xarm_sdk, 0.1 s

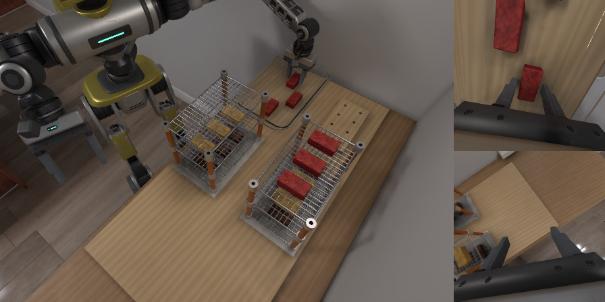R 421 -210 303, 51 -4 -86, -7 -100 1, 80. L 299 576 51, 0 0 -100, -95 -31 0, 46. Base. Camera 840 -101 828, -44 28 -85, 56 83 -1
right.set_servo_cartesian([420.6, -210.2, 303.3, 179.5, -30.6, -3.7])
right.set_gripper_position(621)
left.set_servo_cartesian([299.0, 575.6, 51.1, -179.9, 0.2, -72.2])
left.set_gripper_position(358)
base.move(0.0, 0.0, 0.0)

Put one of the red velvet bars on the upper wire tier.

right.set_servo_cartesian([420.5, -210.2, 303.0, 179.5, -30.6, -3.7])
left.set_servo_cartesian([298.9, 575.6, 39.1, -179.8, 0.1, -72.1])
